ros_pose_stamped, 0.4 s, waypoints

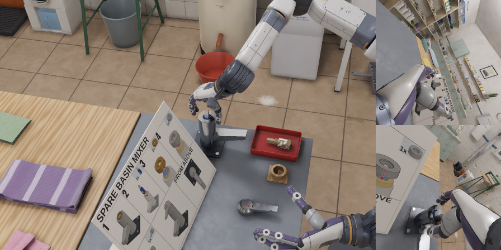R 625 -258 142, -1 1 -100, 77 -64 -1, 71, tips 15 3 124, 23 89 125, 6 90 125, -10 43 59, -21 39 53. L 520 233 337, 72 -67 15, -69 -70 18, 96, tips 15 12 123, 21 -106 124, 4 -106 125, -13 -107 122, -28 -104 102. Camera 685 781 1218, 0 -68 -73, -99 8 -7
right_pose: {position: {x: 0.6254, y: -0.2583, z: 0.1423}, orientation: {x: -0.906, y: -0.424, z: 0.002, w: 0.004}}
right_gripper: {position: 0.0714}
right_thumb: {thumb_x: 0.0150, thumb_y: 0.0031, thumb_z: 0.1240}
right_index: {index_x: 0.0234, index_y: 0.0889, index_z: 0.1253}
right_middle: {middle_x: 0.0064, middle_y: 0.0899, middle_z: 0.1252}
right_ring: {ring_x: -0.0099, ring_y: 0.0426, ring_z: 0.0586}
right_little: {little_x: -0.0214, little_y: 0.0394, little_z: 0.0533}
left_pose: {position: {x: 0.5201, y: 0.2334, z: 0.3367}, orientation: {x: 0.625, y: -0.182, z: 0.678, w: 0.342}}
left_gripper: {position: 0.0960}
left_thumb: {thumb_x: 0.0150, thumb_y: 0.0120, thumb_z: 0.1231}
left_index: {index_x: 0.0211, index_y: -0.1056, index_z: 0.1242}
left_middle: {middle_x: 0.0040, middle_y: -0.1062, middle_z: 0.1253}
left_ring: {ring_x: -0.0126, ring_y: -0.1069, ring_z: 0.1215}
left_little: {little_x: -0.0282, little_y: -0.1044, little_z: 0.1022}

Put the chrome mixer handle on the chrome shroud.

right_pose: {position: {x: 0.6184, y: -0.2393, z: 0.1873}, orientation: {x: -0.918, y: -0.396, z: 0.001, w: 0.004}}
right_gripper: {position: 0.0708}
right_thumb: {thumb_x: 0.0150, thumb_y: 0.0054, thumb_z: 0.1242}
right_index: {index_x: 0.0235, index_y: 0.0901, index_z: 0.1256}
right_middle: {middle_x: 0.0063, middle_y: 0.0893, middle_z: 0.1252}
right_ring: {ring_x: -0.0099, ring_y: 0.0398, ring_z: 0.0647}
right_little: {little_x: -0.0208, little_y: 0.0390, little_z: 0.0586}
left_pose: {position: {x: 0.5200, y: 0.2331, z: 0.3367}, orientation: {x: 0.625, y: -0.182, z: 0.678, w: 0.342}}
